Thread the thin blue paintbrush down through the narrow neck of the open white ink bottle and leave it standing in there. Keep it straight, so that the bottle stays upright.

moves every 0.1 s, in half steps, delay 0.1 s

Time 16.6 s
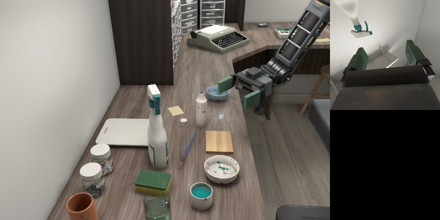C530 R540597440417509446555505417094e623519457

hold
R499496502503498499500
R497488503506498496494
R493476506510496491500
R487464510517492485490
R479458520521490480500
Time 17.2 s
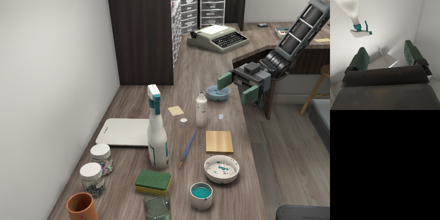C530 R538592441420519443559507419082e628516456

R474456526523488479494
R467466534526488478500
R458480541528488479494
R457502543526488478500
R459522544527488476494
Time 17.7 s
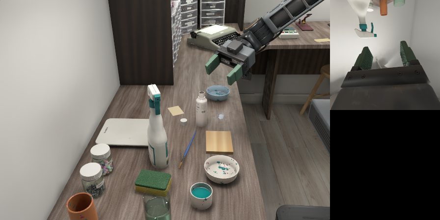C530 R528586450433548443570513429070e629516458

R463540539529488477500
R469552535528488479494
R473560530526488478500
R477564525526488478494
R480566522527488476500
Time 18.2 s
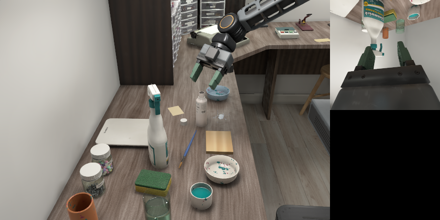C530 R519600460453574452580514442051e616526461

R485566522527488476494
R488568519528488479500
R490568515528488479494
R490568513528488479500
R492570514526488478495
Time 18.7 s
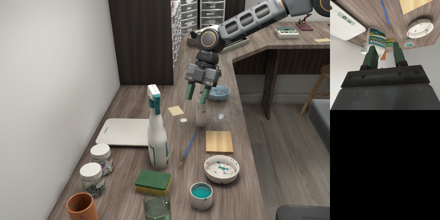C530 R516619465475592470589509455039e603539462

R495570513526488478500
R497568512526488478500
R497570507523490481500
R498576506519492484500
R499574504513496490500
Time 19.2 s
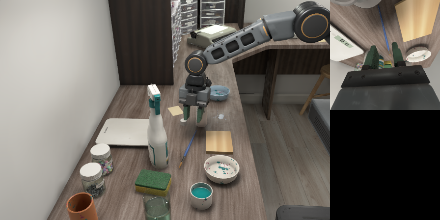C530 R514638467496599489594500466034e593556459

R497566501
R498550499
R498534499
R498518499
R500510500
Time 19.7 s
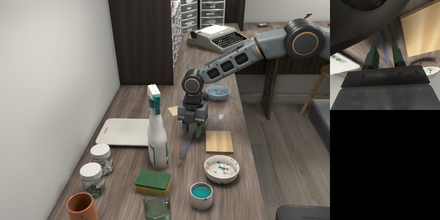C530 R514651467497600492594500466034e590564459

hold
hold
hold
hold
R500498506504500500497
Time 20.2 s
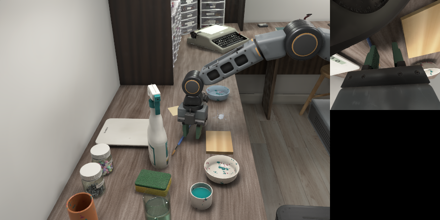C530 R514651467497600492594500466034e590565459

R497498514510500497494
R494494526519502497500
R492490538526506495490
R490488546529506492500
R489490545531506493500
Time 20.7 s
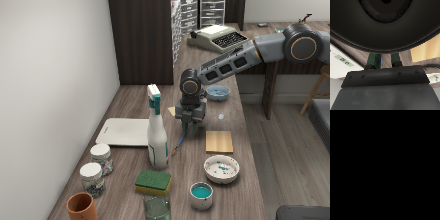C530 R512649476501599510593502464024e589569458

R492498536526504493500
R495506524519504495500
R499508514512502498500
R500504504
R500500500502500501500
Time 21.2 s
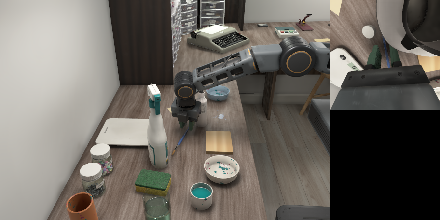C530 R510650482505597525592505462024e588576458

hold
hold
hold
R501504503500500500497
R500512504
R500520504
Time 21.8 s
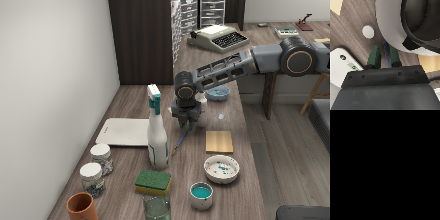C530 R510651482505596526592505462024e588577458

R500522504501500498500
R500518504
R499510502
hold
hold
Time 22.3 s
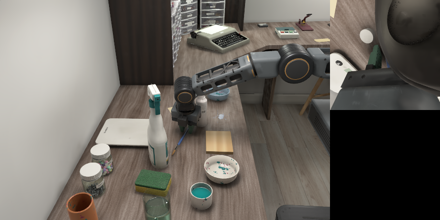C530 R510655483506596526592505462022e588582458

R500502500500500500478
hold
hold
hold
hold
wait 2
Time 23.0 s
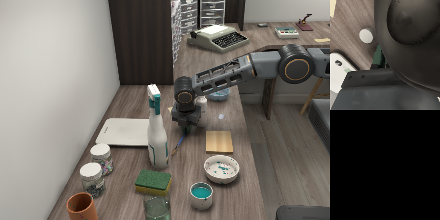C530 R510655483506596526592504462006e588582458

hold
R500500500
R500492500
R500480500
R500460500
R500444500
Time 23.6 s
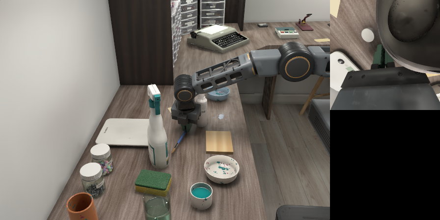C530 R510651483506596526592505462005e588578458

R500436500
R500440500
R500458500
R503480499
hold
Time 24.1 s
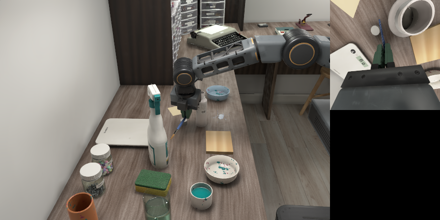C530 R510638483506596526592505462005e589570458

R500498500
hold
hold
R502494501504498500500
R501486503509498499500
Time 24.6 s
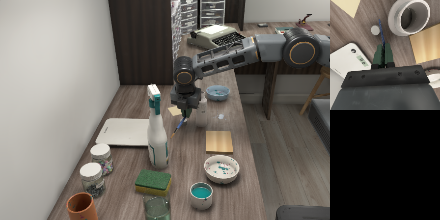C530 R510637483506596527592505462005e589569457

R502472505518496498500
R503462508527494496500
R506454507533492494500
R506450507535492493500
R507448509537492493500
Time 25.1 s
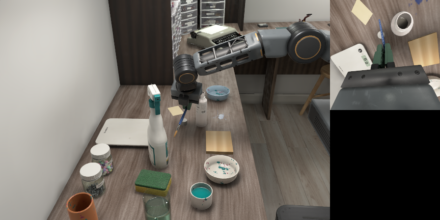C530 R511627485507586551595510470005e590564453

R507448509537492493500
R508448507537492493500
R508448507537492493500
R508448507537492493500
R508446507536492495500
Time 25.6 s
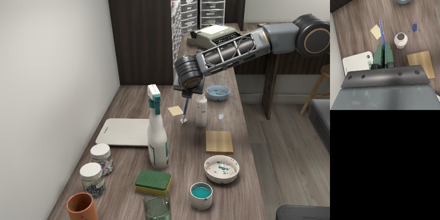C530 R513612487506563578598513482005e592557447

R509446506536492495500
R509448506537492493500
R509448506537494493500
R510446506537494493500
R512446507537492493500
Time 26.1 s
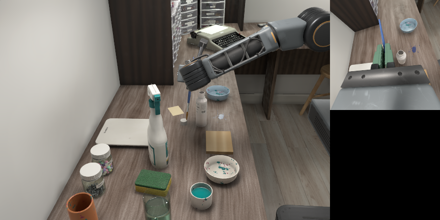C530 R516598489502531595599512494005e594552444

R511446504536492495500
R512448503535492494500
R514448503537492493500
R516448504537492493500
R517450505535492493500
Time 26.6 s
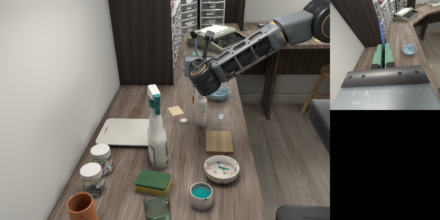C530 R519583490495498600600506506005e597546443

R519454506533494494500
R520464504529494497500
R516482502523496496500
R514494503516498498500
R509500504509498499500
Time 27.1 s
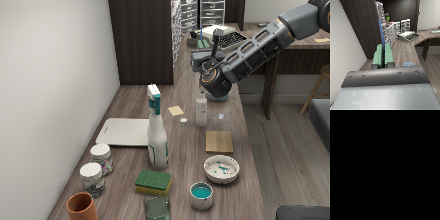C530 R524575491489474596599500512005e599542445

R506500502504500500500
hold
R500502500500500500500
hold
hold
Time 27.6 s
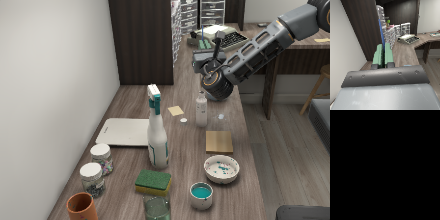C530 R524576491489472595599500512005e600542445

R502504501
R502510501
R501518503501500498500
R499526502
R500532500
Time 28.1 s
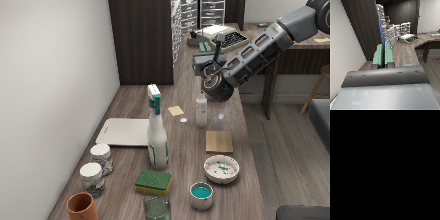C530 R524580491488472595599499512005e598544445

R500536500
R502540501
R502548501
R500554500
R500558500
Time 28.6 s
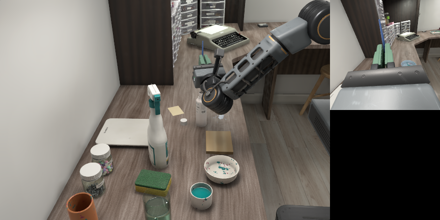C530 R524592491488472595599499512005e594551445

R500560500
R500560500
R500560500
R500556500
R500550500
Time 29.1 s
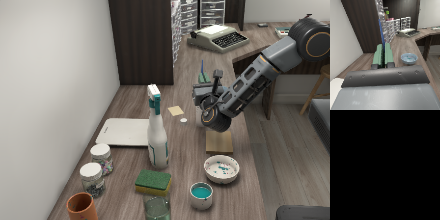C530 R524608491488472595599499512005e590562445

R500538500
R502526501
R502514501
R500504500
hold
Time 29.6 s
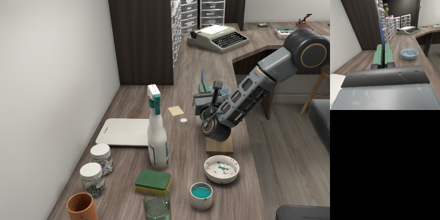C530 R524614491488472595599499512005e589567445

hold
R500500500500500500511
hold
hold
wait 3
R501500498500500500534
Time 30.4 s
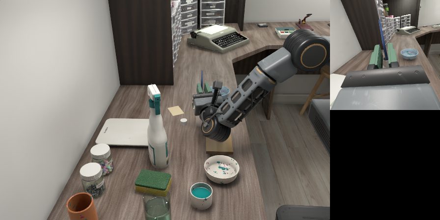C530 R524614491488472595599499512016e589567445

R503500493
R503498486
R503496471
R504492457
R506486442
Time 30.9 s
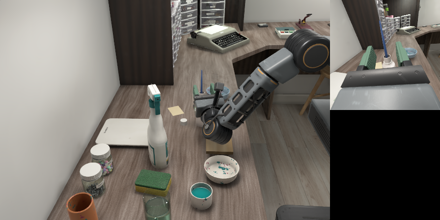C530 R525614485488472595599499512050e589566441

R509478435
R508472432
R507470438
R506478457
R503486477
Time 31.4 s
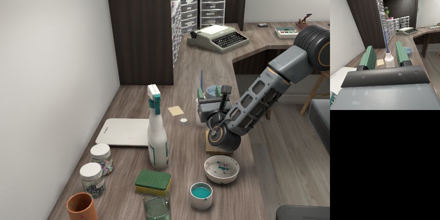C530 R527607469488472595599499512050e592561432

R501494492
hold
hold
hold
hold
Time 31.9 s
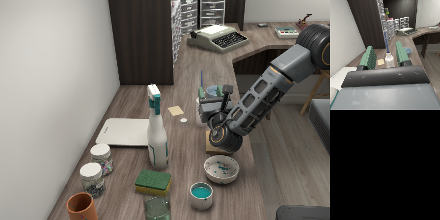C530 R527606468488472595599499512050e592561432

hold
hold
hold
hold
hold
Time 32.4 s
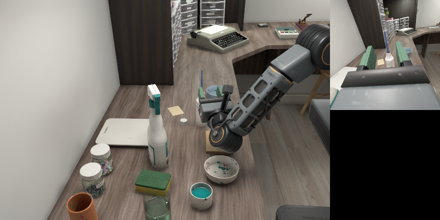C530 R527606468488472595599499512050e592561432

done
